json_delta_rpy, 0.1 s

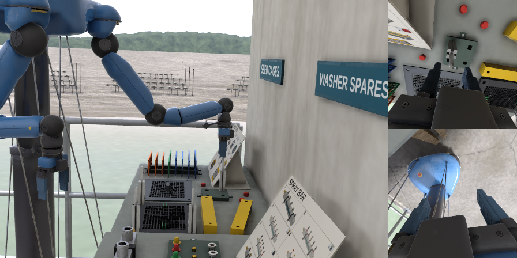R 165 -215 995, 0 0 -100, 0 -100 0, 94. L 526 508 1020, -1 -1 -100, 39 -92 1, 44. Base. Camera 1091 -1287 1459, -36 92 -17, 93 37 4

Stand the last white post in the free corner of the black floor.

{"left": {"position": {"x": 1.2, "y": 1.8, "z": -0.3}}}
